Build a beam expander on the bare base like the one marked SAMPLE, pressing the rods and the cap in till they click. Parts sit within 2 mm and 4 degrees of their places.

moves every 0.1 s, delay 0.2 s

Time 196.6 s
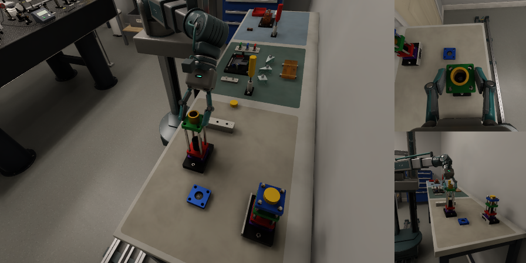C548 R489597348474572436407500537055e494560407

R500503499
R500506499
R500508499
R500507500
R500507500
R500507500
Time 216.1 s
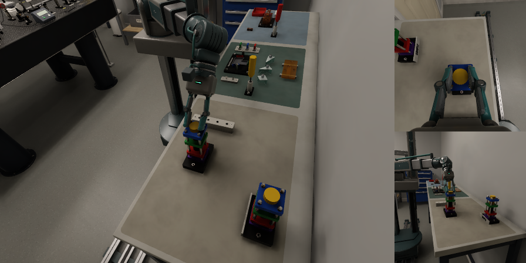C548 R489602348476575438407500537030e494563406

hold
hold
hold
R500499500
R501492501501500500500
R502483504501501500540
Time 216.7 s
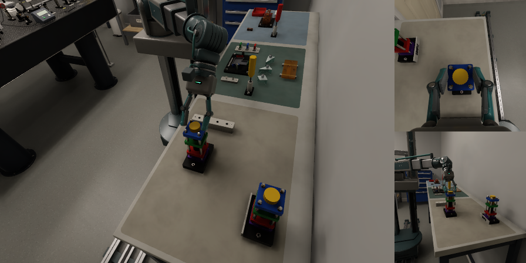C548 R489602348476575438407500537050e494563406

R504469510501501500540
R505458516500500500540
R507452521500500500538
R508455522
R508465519
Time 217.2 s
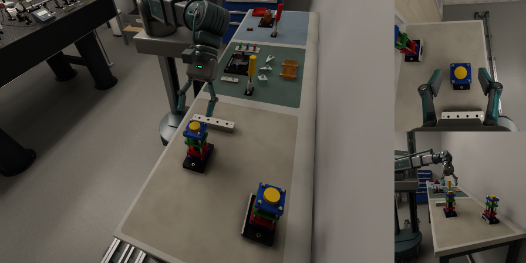C548 R491591352476575439407500537076e495554408

R505476513
R502488507
R501495503
hold
hold
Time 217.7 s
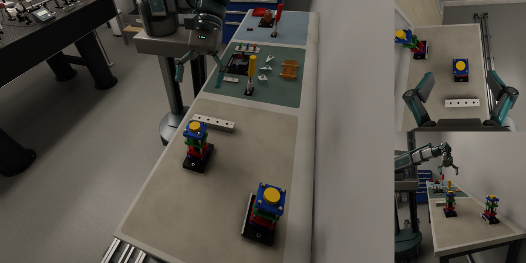C548 R493578358475576439407500537096e497542415

hold
hold
hold
hold
hold
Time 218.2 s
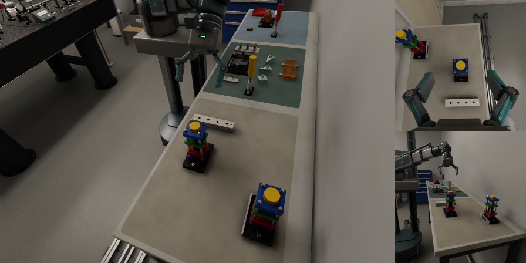C548 R494578359475576439407500537096e497542415

hold
hold
hold
hold
hold
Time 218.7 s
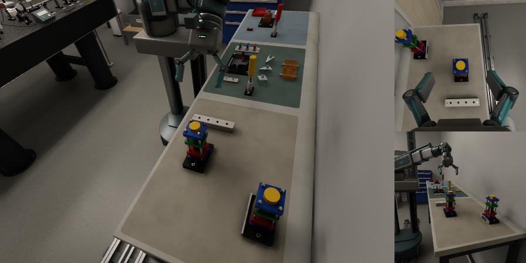C548 R494578359475576439407500537096e497542415

done
